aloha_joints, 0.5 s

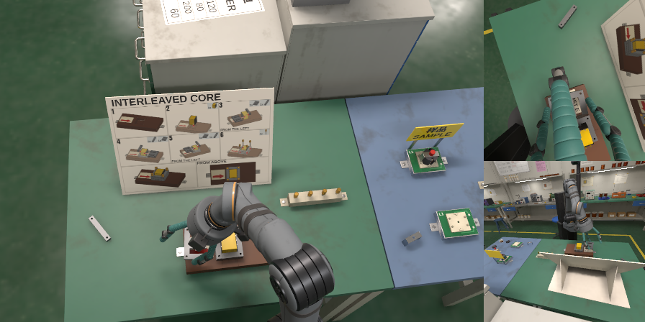R joints 52 -29 6 122 17 52 -126, 500 -152 888, 32 25 -91, 90 -39 21, 98. Torso joints 614. Base. Camera 211 92 2088, 23 -38 -89, -79 -61 5
[0.901, -0.506, 0.100, 2.130, 0.293, 0.902, -2.195, 0.77, 0.614, 0.000, 0.000, 0.000]

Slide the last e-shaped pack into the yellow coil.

[0.985, -0.522, 0.146, 2.117, 0.294, 0.957, -2.392, 0.67, 0.614, 0.000, 0.000, 0.000]
